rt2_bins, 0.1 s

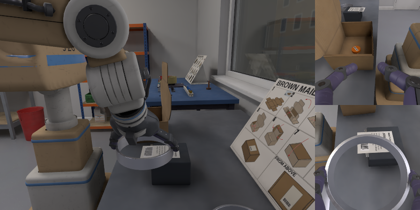R 374 -385 151, 10 64 -76, 99 -16 -1, 126, tips 0 -74 146, 0 74 146. L 297 255 165, 8 -86 -50, -100 -9 0, 34, tips 0 25 146, 0 -25 147. Base. Camera 398 -804 364, 3 97 -26, 100 -3 -3

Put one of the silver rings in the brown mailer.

0 130 146 127 130 128 138 19 128 128 128 128 128 128 128 128 128 128 128 128 187 128 128 128 128 128 128 128 128 128
